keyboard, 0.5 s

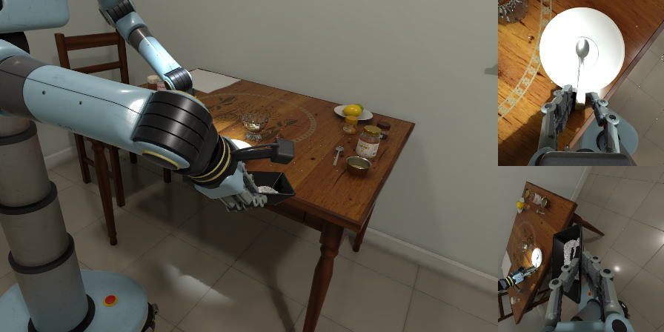R 29 325 462, 43 72 54, 11 55 -82, 4. L -102 533 1020, 37 93 1, 7 -2 -100, 32. Camera 559, 4 50 86, 100 -7 0

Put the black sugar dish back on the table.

R> x4 L> a10 r45 s2
